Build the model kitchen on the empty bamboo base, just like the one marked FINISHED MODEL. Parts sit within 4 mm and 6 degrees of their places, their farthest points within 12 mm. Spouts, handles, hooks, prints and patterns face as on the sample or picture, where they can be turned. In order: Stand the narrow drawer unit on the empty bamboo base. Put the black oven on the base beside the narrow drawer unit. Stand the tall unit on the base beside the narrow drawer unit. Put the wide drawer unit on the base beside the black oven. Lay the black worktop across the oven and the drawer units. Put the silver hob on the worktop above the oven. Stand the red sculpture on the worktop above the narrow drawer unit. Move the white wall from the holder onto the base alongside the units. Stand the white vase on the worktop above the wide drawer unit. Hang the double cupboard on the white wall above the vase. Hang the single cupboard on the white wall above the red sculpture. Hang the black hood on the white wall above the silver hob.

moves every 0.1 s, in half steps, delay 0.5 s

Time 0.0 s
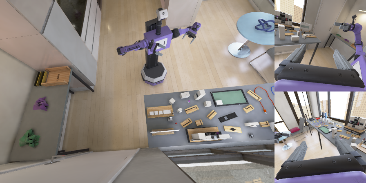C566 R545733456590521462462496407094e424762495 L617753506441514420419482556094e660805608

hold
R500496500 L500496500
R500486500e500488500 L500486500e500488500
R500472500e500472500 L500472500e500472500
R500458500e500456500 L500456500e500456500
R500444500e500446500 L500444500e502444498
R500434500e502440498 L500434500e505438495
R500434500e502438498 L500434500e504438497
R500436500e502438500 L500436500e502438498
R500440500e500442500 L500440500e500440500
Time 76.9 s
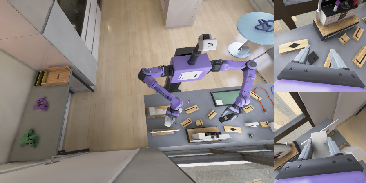C566 R542759283479581445407501537049e494700370 L689800295465575443415500553069e738743403

hold
hold
hold
hold
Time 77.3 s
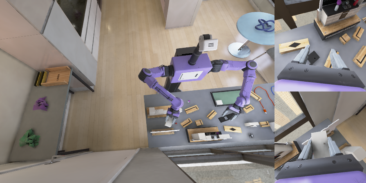C566 R543759282478581445407500537049e495699369 L691801295465575443415500553069e738744404

R500500502 L502500502
R503508510500508500500 L514504504500508500500
R505518523500516500500 L529512508502516498500
R509532538500528500500 L551522513504526499500
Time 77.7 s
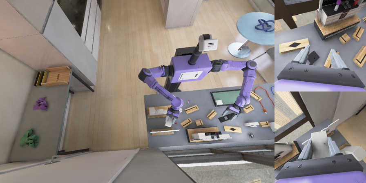C566 R544759283479581445407500537049e495699369 L691801295465574443415500553069e738744404

R513542552500538500500 L568530519504534497500
R514550558500544500500 L580534523504542497500
R516554565500546500500 L586536524504546497500
R516556565500548500500 L588536524505548495500
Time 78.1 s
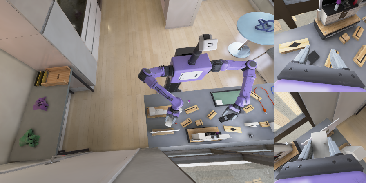C566 R543760283478581445408500538049e495699369 L691801296464575444416500554069e738744405

R515556567500548500500 L590536524503548494500
R517558567502548500500 L590536524503546494500
R517556567502548500500 L590536524503546494500
R517556569502548500500 L582534521503542494500
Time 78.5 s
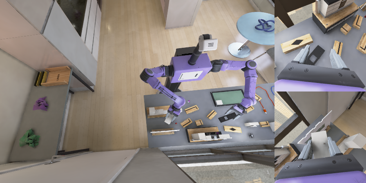C566 R545766291467581451417501556049e499697367 L702806299456577454427500569069e738744405

R517556567500548500500 L572530520501538494500
R517556569500548500500 L554522515501530496500
R517556569500548500500 L537514511501520496500
R519556569500548500500 L523508507500512498500
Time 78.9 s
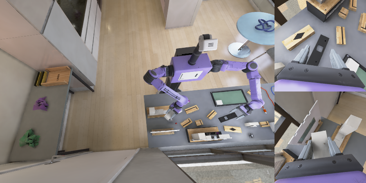C566 R548776302455581461435500576049e506696362 L716812303448579468447500585069e737743401

R519558569500548500500
R519564567502548500500 L506502501500504500500
R518572563502544500500
R511582542502532500500
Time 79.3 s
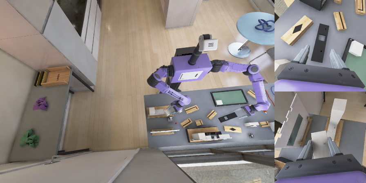C566 R551785312447581475457500590049e512697355 L728817306444580479465500594069e736742393

R503586523500518500500 L500500500
R499572506
R498552498
R499530496
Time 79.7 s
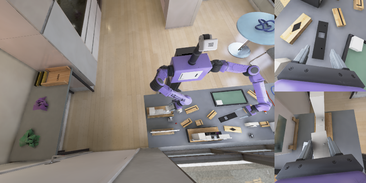C566 R554795323442581489483500598049e518702348 L730817306444581482469500595069e735742390

R498516498
hold
hold
R500500500
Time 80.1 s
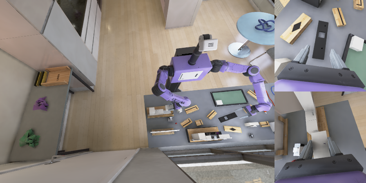C566 R554807327441580496494500600049e521711341 L730817306444581482470500595069e735742390

R500500500
hold
hold
R498498498
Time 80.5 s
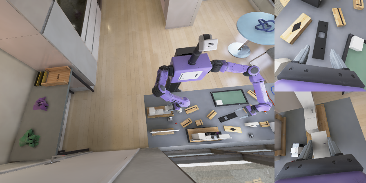C566 R554810326441581496493500600049e522714339 L730817306444581482470500595069e735742390

R495498493
R493498491
R491500489
R491500489
R489500488
R489500488
R492500487
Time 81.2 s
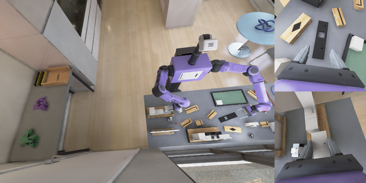C566 R554810326441581496493500600049e522714339 L730817306444581482470500595069e735742390

R492500487
R492498487
R491498489
R491498489
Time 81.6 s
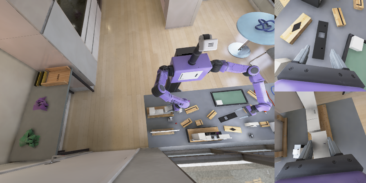C566 R552811324441581496493500600049e521714340 L730817306444581482470500595069e735742390

R491500489
R491502489
R493506491
R497510494
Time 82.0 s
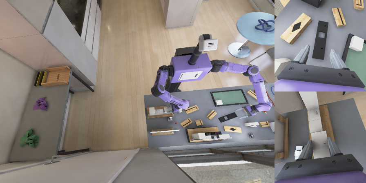C566 R551811322441581496493500600049e520714340 L730817306444581482470500595069e735742390

R498514498500502500500
R500514500
R500514500
R500514500
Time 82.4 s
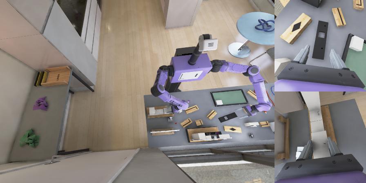C566 R550811320441581496493499600049e519714340 L730817306444581482470500595069e735742390

R500514500
R500514500
R500514500
R500512500
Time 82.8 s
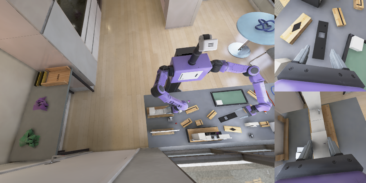C566 R549813320441581497494500600049e519715340 L730817306444581482470500595069e735742390

hold
hold
R500500500
hold
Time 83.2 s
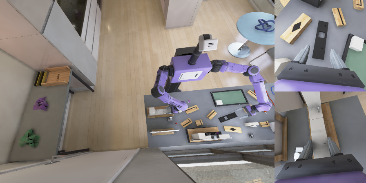C566 R549815319441581497494500600049e520717339 L730817306444581482470500595069e735742390

hold
hold
hold
hold
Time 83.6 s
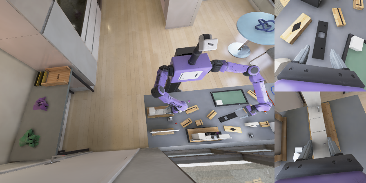C566 R549816319441581497494500600049e520717338 L730817306444581482470500595069e735742390

L490518499500500500503
L480538495
L471558492
L467566490
L469558490
L477544493
L484528496
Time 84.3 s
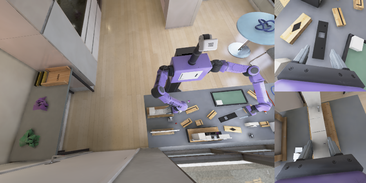C566 R549816319441581497494500600049e520717338 L730818306444581482469500595072e735742390

L490516499
hold
hold
hold
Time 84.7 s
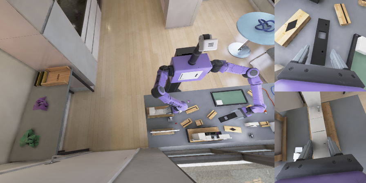C566 R549816319441581497494500600049e520717338 L725827305444581482470500595072e734744386

L500500500
hold
hold
R500500500500500500511 L500500500500500498460
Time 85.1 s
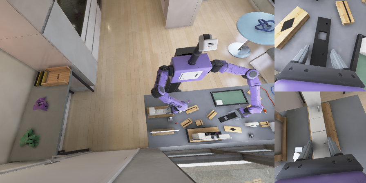C566 R549816319441581497494500600049e520717338 L723831304444581482470500595072e733745384

L500500500500500498460
L500500500500500500460
L500500500500500500490
R504488501 L500486500500500500490
R514466502 L500462500500500500490
R520438501500498500500 L486436502500498500500
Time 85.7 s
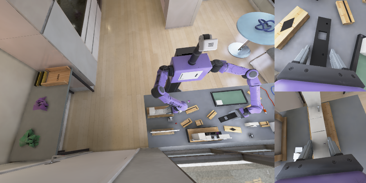C566 R549816319441581497494500600060e520717338 L723831304444581482470500595054e733745384

R525410497500494500500 L463414507500496500500
R512400485500484500497 L430412513500494500500
R488402468500472502500 L397424518500490500500
R464416453500460502497 L374440521500490502500
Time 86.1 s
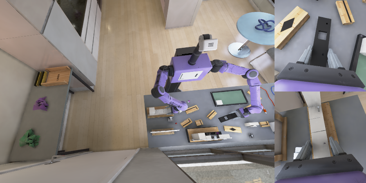C566 R550815319441581497494500600060e520717338 L723830304444581482470500595053e733745384

R451430445499454504500 L362448522500488502500
R445440444497450504500 L358452521500488502500
R444446448497450504500 L358452523500488502500
R444450450497450504496 L360454524500488502500
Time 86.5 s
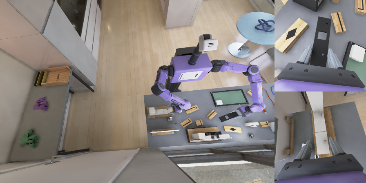C566 R553802318441581494489500599057e520710342 L716818305445581481467500594053e735742391

R444456454497450504500 L360452524500488502500
R445462456497448504500 L360454524500488502500
R447466459498448502500 L357454525500488502500
R447468463498448502496 L357454525500488502500
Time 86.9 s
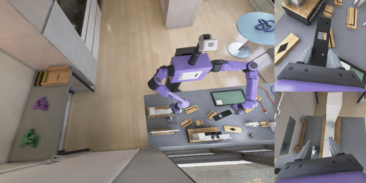C566 R546791310444580479465500593056e514702350 L695810308447582477461500592053e737742400

R448472465498450502500 L359454525500488502500
R448474469498450502500 L364456524500488502500
R449478471498450502500 L370458523500488502500
R449482475498450502496e419570578 L388464519500490502500
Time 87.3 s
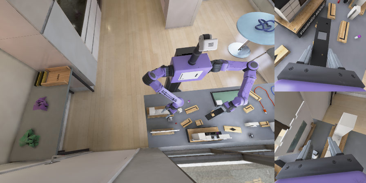C566 R537784302451579463440500580052e503699360 L673803312448581474455500589053e737741401

R451484477496450501500e413604577 L417474515500492502500
R452486481496450501500e411644577 L446482511
R456486484496450501500e423698564 L469490506
R459488486498450502496e446726559 L486494502500498500500
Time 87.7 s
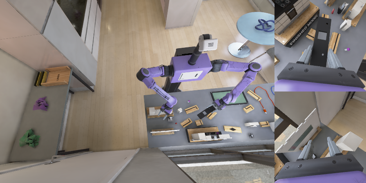C566 R528779296463578450420500560048e491702372 L650796315450581470449500586053e735736393

R457490490498450502500e473720551 L494498501
R452492494498450502500e495676550
R450492497496450501500e507626549
R447490501496450501496e507578551
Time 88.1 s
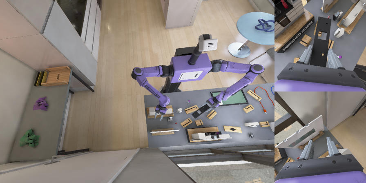C566 R520776293478577440407501536044e477716384 L637792318451581468446500584053e731729383

R449488505496450501500e506544547
R451488507496450501500e505524539
R454488510496452499500
R460490509498456500500
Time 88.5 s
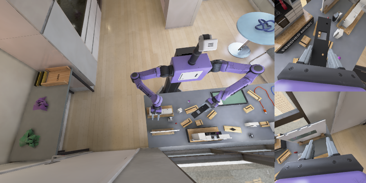C566 R514774291496577436400501508040e470750393 L636791318451581468445500584053e730728382

R469490508498466500500
R479492507498476500497
R487496506498486500497
R494498503500492500500
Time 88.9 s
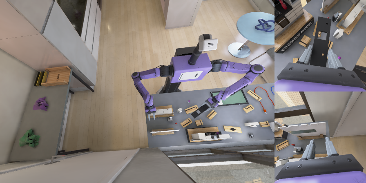C566 R506773292513575435402500480036e471760400 L636791318451581468445500583053e730728382

R498500502 L500498500
hold
hold
hold
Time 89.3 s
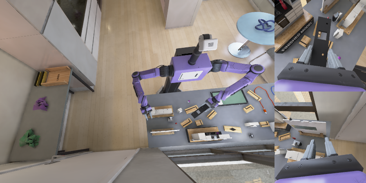C566 R501771293525574438407501463033e472762403 L636791318451581468445500583053e730728382

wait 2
B500500497
B500500488
B500500473
R498500502 L498500500 B500500457
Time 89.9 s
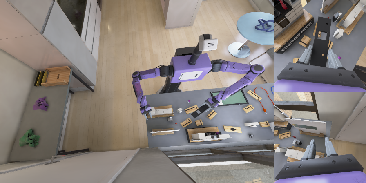C566 R500771293527574439408501460033e472763403 L636791318451581468445500583053e730728382

R496500503 B500500445
B500500436
R496500503 L496498501 B500500429
B500500426
B500500426
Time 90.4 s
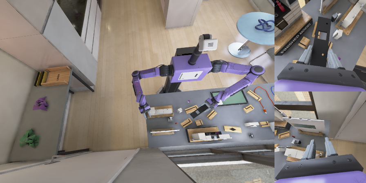C566 R496771297525575438407500464033e471763408 L632791317450581469448500585053e729728377

B500500430
B500500437
L502500500 B500500447
B500500459
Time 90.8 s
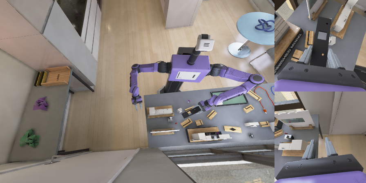C566 R474771319513574435402501481033e471763432 L612791313445581479464500593053e718727355

R504498497 B500500473
L504500499 B500500488
R503500494
R503500496
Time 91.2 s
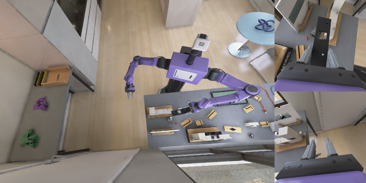C566 R455771348499574433400501502033e475763459 L588791314442581491484500599053e701727332

hold
hold
hold
L481504506
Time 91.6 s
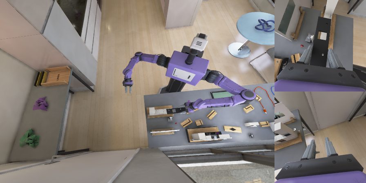C566 R449771361493574433401501511033e479763470 L579791315442581496493500600053e693727324

L458508513
L427516520
L401520529
L384524535500502502500
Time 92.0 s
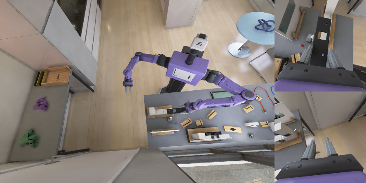C566 R449771360493574434401501510033e479763470 L580791315442581496493500600053e693728324

L380526536
L399534533
L424542526
L455540516
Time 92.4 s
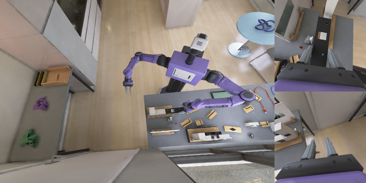C566 R450771360493574434401500510033e479763470 L575792316442581496493500600053e687725321

L479534507
L494522501
L500514500
hold
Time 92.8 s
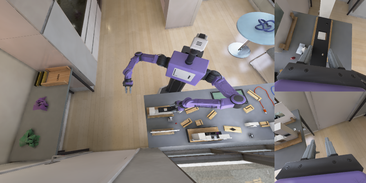C566 R449771360493575434401501511033e479763470 L556797321442581496494500600053e666722313

hold
hold
hold
L500502498
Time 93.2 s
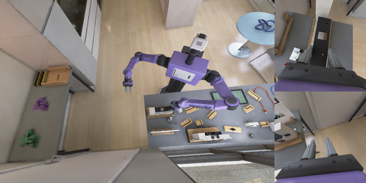C566 R449771360493575434401501510033e479763470 L551803323441581496494500600053e659725311

L497504494
L495504491
L493504489
L493506489
L493506489502502502500
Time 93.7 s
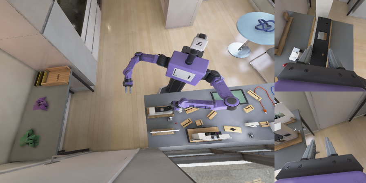C566 R449771360493574434401501510033e479763470 L551803323441581496494500600053e659725311

L494506487
L495506489
L497510494500500500500
L498512498
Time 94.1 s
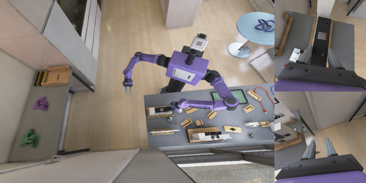C566 R449771360493574434401501510033e479763470 L550804322441581496494500600053e658726311

L500514500
L500514500
L502514500
L502518500
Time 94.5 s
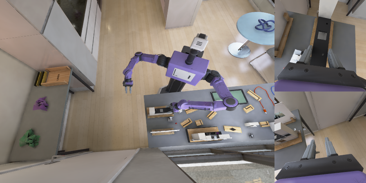C566 R449771360493574434401501510033e479763470 L549805320441580497494499600053e657727311

L502518500
L502520500
L502520500
L502520500
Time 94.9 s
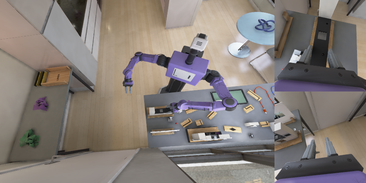C566 R449771360493574434401501510033e479763470 L549807320441580497494500600053e657728310

L502518500
L502518500
L502520500
L502526500
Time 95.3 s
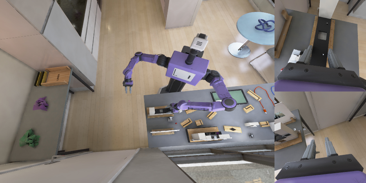C566 R449771360493574434401501510033e479763470 L549810320441580497494500600053e656729310

L498500498500500500500
L500500500
hold
L500500500502500498500
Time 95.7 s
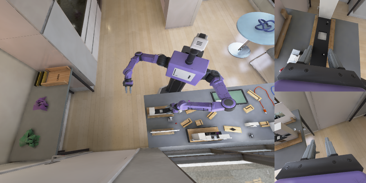C566 R449771360493574433401501510033e479763470 L549811320440580497494500600053e656730310

hold
hold
L500500500500500498510
L502502500
